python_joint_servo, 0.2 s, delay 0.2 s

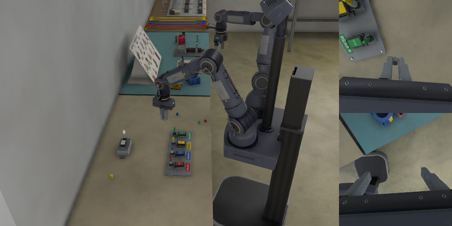R joints -12 3 -27 90 -18 83 -14, 377 -389 246, 0 0 -100, 0 -100 0, 110. L joints -23 31 -24 96 -9 57 97, 481 210 91, 0 0 -100, 100 2 0, 12. Torso joints 498. Base. Camera -231 1576 1177, 37 -74 -57, -90 -43 -3
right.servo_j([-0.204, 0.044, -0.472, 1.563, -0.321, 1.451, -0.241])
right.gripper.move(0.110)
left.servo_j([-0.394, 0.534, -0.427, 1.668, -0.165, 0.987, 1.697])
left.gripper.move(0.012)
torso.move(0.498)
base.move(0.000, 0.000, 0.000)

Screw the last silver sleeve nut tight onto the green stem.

right.servo_j([-0.204, 0.044, -0.472, 1.560, -0.320, 1.454, -0.241])
left.servo_j([-0.556, 0.412, -0.627, 1.820, -0.137, 0.969, 2.445])
left.gripper.move(0.009)
torso.move(0.497)
